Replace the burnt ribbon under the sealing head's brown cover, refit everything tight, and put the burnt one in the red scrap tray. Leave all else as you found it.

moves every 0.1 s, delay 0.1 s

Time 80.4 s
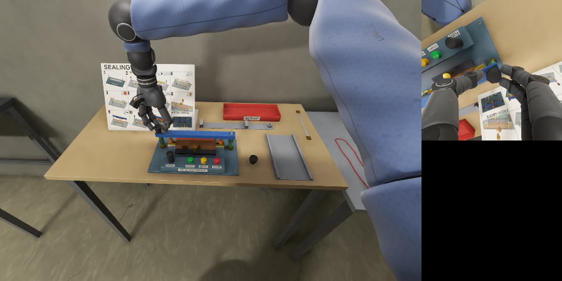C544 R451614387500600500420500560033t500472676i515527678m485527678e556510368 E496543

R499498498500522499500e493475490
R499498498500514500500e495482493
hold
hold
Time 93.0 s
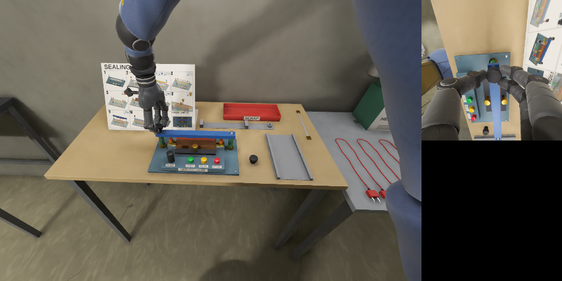C544 R450613387500600500517500599023t500479676i515525677m485523678e521457328 E496543

R500497498t500510496i500494499m500492498e508506509
R500495499t500509497i500496499m500493498e508505508
R500493499t500510496i500494498m500491497e508505507
R500492499t500509497m500492498e507504507
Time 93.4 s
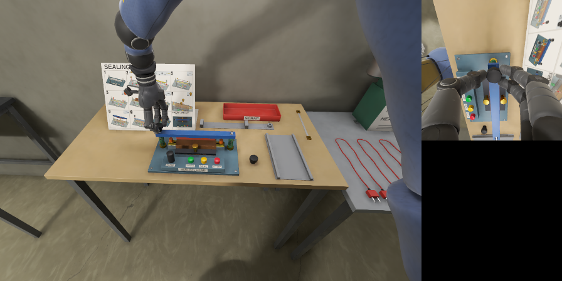C544 R451612387500600500516500599023t500479676i515525678m485524678e526458331 E496543

Rt500508497i500495499e504504505
hold
hold
hold
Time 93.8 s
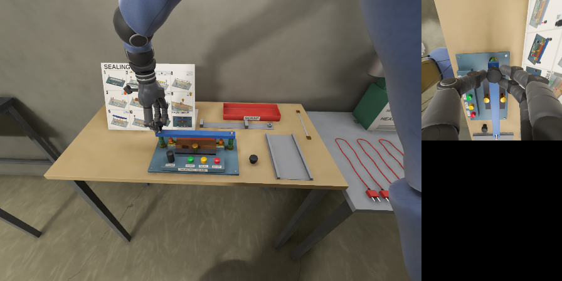C544 R451611387500600500516500599023t500479676i515525678m485524678e528458332 E496543

hold
hold
R498492499500505500500e508505508
R496487499500511500500e514508512
R489488500500518500500e507511513
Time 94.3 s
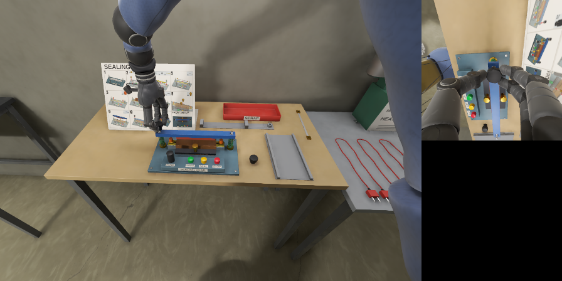C544 R450610387500600500519500598023t500479676i515525678m485524678e529459333 E496543

R479495500500524499500i500494498e495515513
R468507500501532499500t500509497m500491497e483525518
R461521501501539499500t500510496i500493498m500490497e476536523
R460529502500544500500t500512495i500492497m500489496e474543526
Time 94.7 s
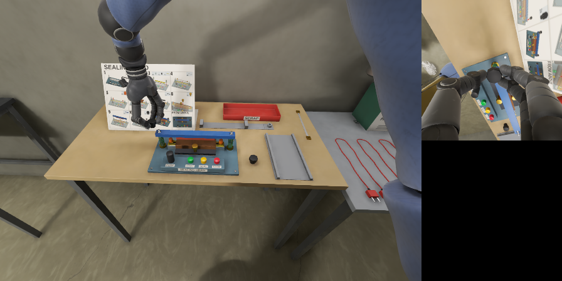C544 R442608387500600500551500586023t500479676i515525678m485524678e528465338 E496543

R462533502500545500500e475546526
R467537501501545500500t500511496i500492498
R473541499501543500500
R484539499501536500500
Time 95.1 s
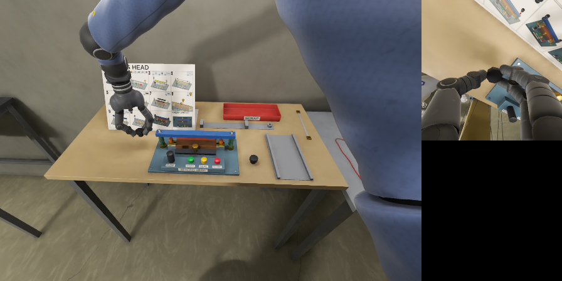C544 R427622388500600499592500538023t500479676i515525677m485524678e519483348 E496543

R493533499501527500500
R498523499501517500500
R499513499501509501500
R500504499
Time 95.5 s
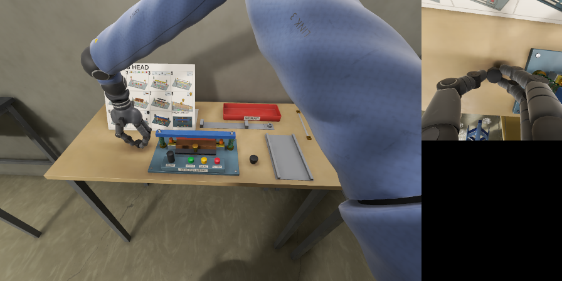C544 R423637388501600499600499497023t500479676i515525678m485524678e516498355 E496543

hold
R500501499
hold
R500499499500500500500
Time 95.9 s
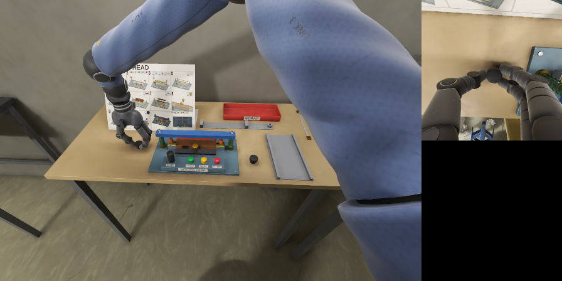C544 R423638389500600500600500494023t500479676i515525678m485523678e516499356 E496543

hold
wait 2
R500499499500500500500
hold
hold
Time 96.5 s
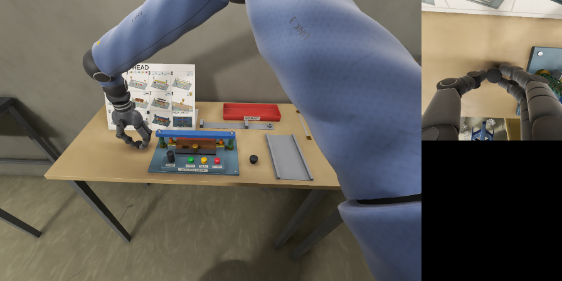C544 R423638389500600500600500494023t500479676i515525678m485523678e516499356 E496543

hold
Rm500490497
Rt500505498i500496499m500495499
R500500499500499500500t500499500i500501500m500501500
Rt500498500i500502500m500502500
R499501499t500498500i500503500m500503500
Rt500497500i500504500m500504500
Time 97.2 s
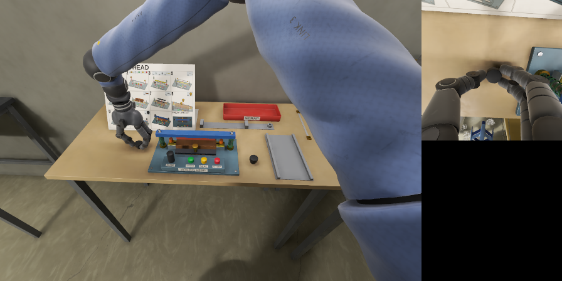C544 R423638389500600500600500494026t500477676i515526678m485525678e516499356 E496543

Rt500490500i500508500m500507500
R500498499t500491500i500506500
Ri500502500m500503500
Ri500499500
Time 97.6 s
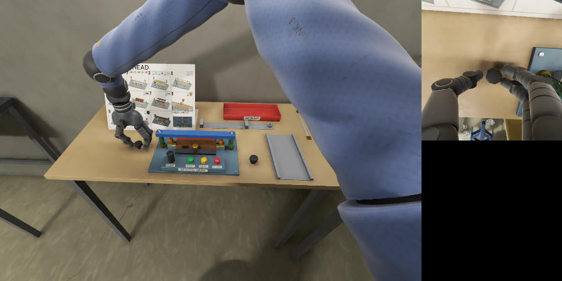C544 R423639388500600500600500494041t500469676i515533678m485531678e516499356 E496543

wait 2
R500498499
R500494499
R500488499500502500500
R500478499500506500500
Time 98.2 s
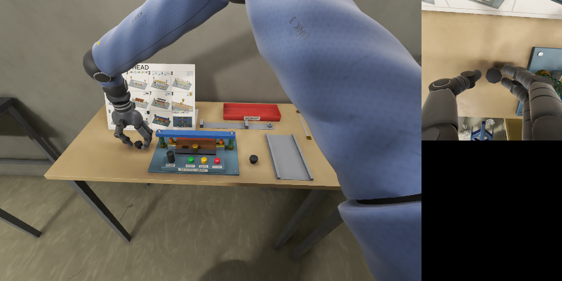C544 R423638388500600500600500494043t500467676i515532678m485532678e516499356 E496543

R501467499500511500500
R506457499500518499500
R512451498500524499500
R522454498500527500500
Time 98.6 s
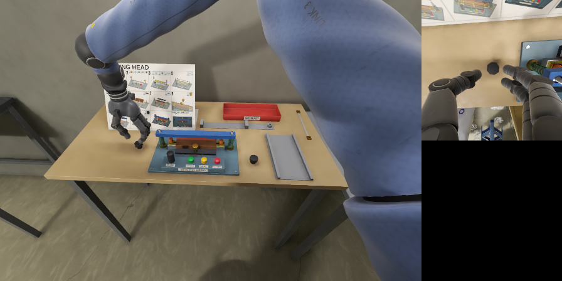C544 R424625388500600500598500479043t500467676i515532678m485532678e520493354 E496543

R532460498500528500500
R542471498499529500500e544489504
R548482497499530499500
R552492497499530499500
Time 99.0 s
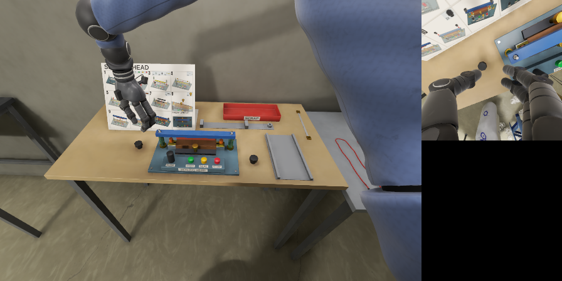C544 R436609388499600501581501442043t500467676i515532678m485532678e536486355 E496543

R552500497500529499500
R552505497500529499500
R551506497499529499500e550510505
R551507497499529500500e550510503
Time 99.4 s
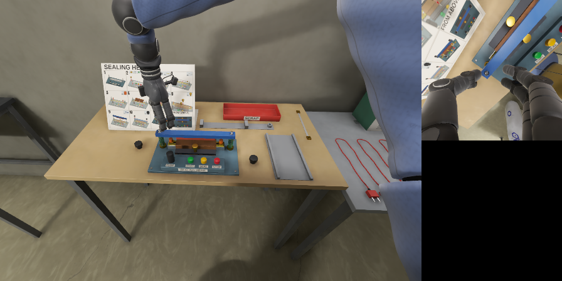C544 R458608387500600501549501413043t500467676i515532678m485532678e559487358 E496543

R551507497500528499500
R546508496500525499500
R537510497499521499500
R523514498499515499500
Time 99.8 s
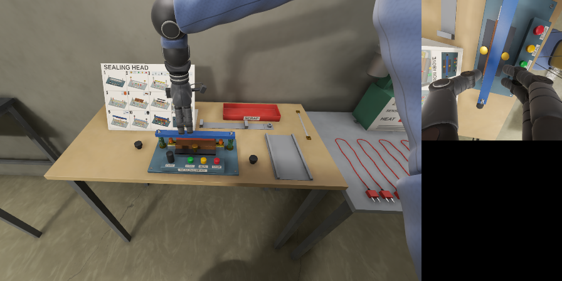C544 R479611386500600501510501401043t500467676i515532678m485532678e580491358 E496543

R509519499500509499500
R501519499500504499500
R498514499e498508504
R499507498500500500500
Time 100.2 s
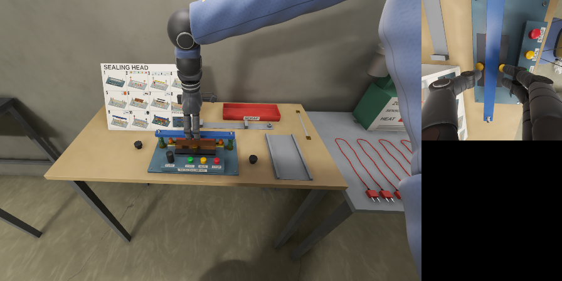C544 R486619386500600500495500400043t500467676i515532678m485532678e585497360 E496543

R499502498
hold
hold
hold
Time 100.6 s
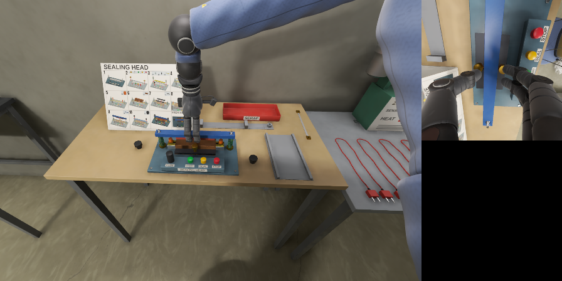C544 R486621385500600500495500400043t500467676i515532678m485532678e585498360 E496543

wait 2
R500498500t500505500i500496500m500495500
R501498501
Ri500496500
Rt500504500i500496500m500495500
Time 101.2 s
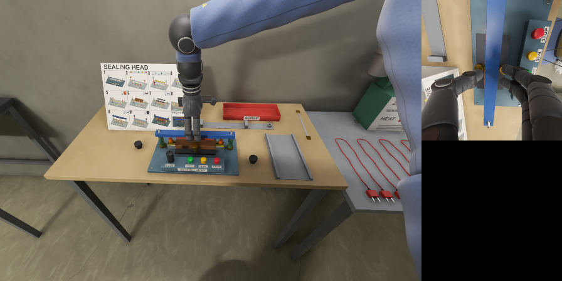C544 R486621386500600500495500400035t500471676i515529678m485528678e585498360 E496543

Rt500504500i500496500
Rt500504500i500496500m500495500
Rt500504500i500496500m500495500
Rt500499500i500496500m500500501
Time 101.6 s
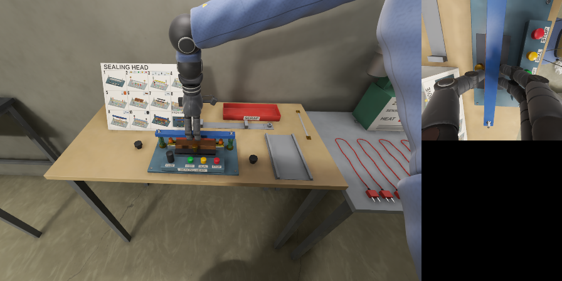C544 R486621386500600500495500400026t500475677i515524678m485523678e585498360 E496543

Rt500499500i500496500m500501500
Rt500505498i500498499m500496498
Rt500516495i500492497m500488496
Rt500524491i500486495m500483494
Rt500524490i500483494m500481493
R499494499
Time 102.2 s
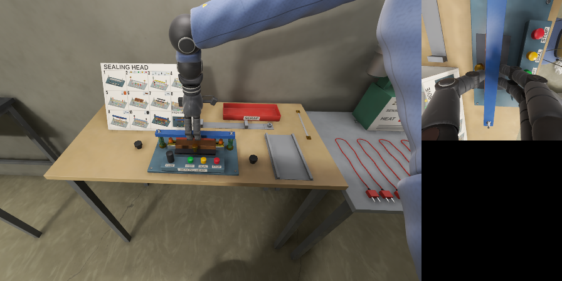C544 R486621386500600500495500400023t500477676i515522678m485522678e585498360 E496543

R499488499
R499482499i500482493
R500479499
R501475500
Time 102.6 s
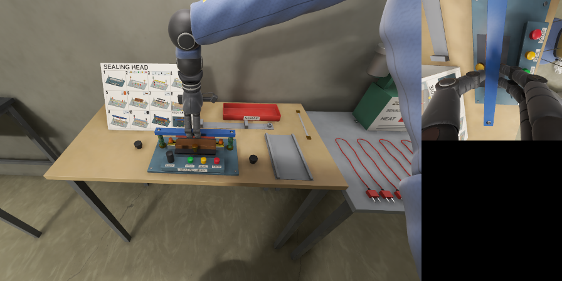C544 R486618386500600500495500400022t500478676i515522678m485522678e586496359 E496543

R504474502
R512481506e511491493
R522493512e517498495
R531505518e523506497
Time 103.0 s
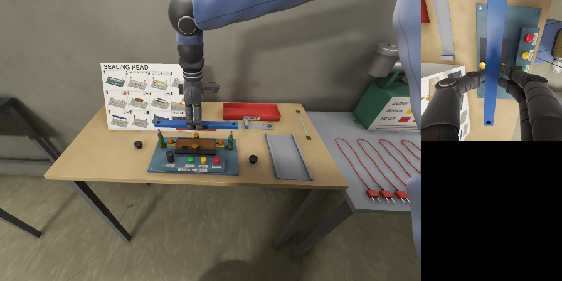C544 R489609387500600500495500400022t500478676i515522677m485522678e589491356 E496543

R537514521e527513499
R540519522e528515499
R540520522e527515498
R540520522e526516498
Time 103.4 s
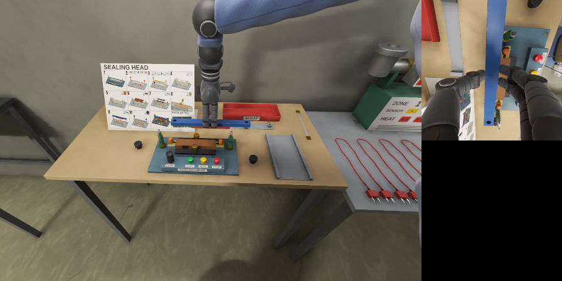C544 R504615396500600500495500400022t500478676i515522677m485522678e599495355 E496543

R540520522e525516498
R538523521e522517499
R533526518e518519501
R521527511e511520504
